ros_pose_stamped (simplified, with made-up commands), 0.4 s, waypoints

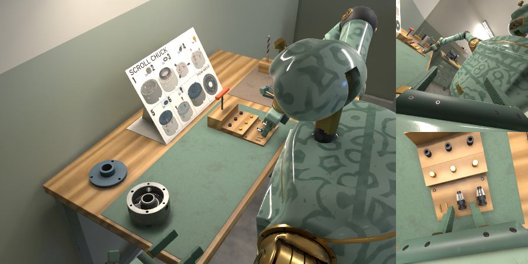R 273 -547 25, 31 -5 -95, -17 -99 0, 36. L 300 109 175, -41 -89 21, -75 46 47, 110. Base. Camera 51 568 897, 32 -72 -62, -92 -39 -2
right_pose: {position: {x: 0.2734, y: -0.5473, z: 0.0246}, orientation: {x: 0.983, y: -0.083, z: 0.160, w: 0.013}}
right_gripper: {position: 0.0362}
left_pose: {position: {x: 0.3003, y: 0.1091, z: 0.1749}, orientation: {x: 0.458, y: -0.428, z: 0.242, w: 0.741}}
left_gripper: {position: 0.1100}
base: {forward: 0.0000, left: 0.0000, turn_left: 0.000}

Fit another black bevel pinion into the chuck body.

right_pose: {position: {x: 0.2728, y: -0.5477, z: 0.0247}, orientation: {x: 0.983, y: -0.083, z: 0.163, w: 0.012}}
right_gripper: {position: 0.0036}
left_pose: {position: {x: 0.3004, y: 0.1092, z: 0.1748}, orientation: {x: 0.458, y: -0.427, z: 0.242, w: 0.741}}
base: {forward: 0.0000, left: -0.0001, turn_left: 0.000}
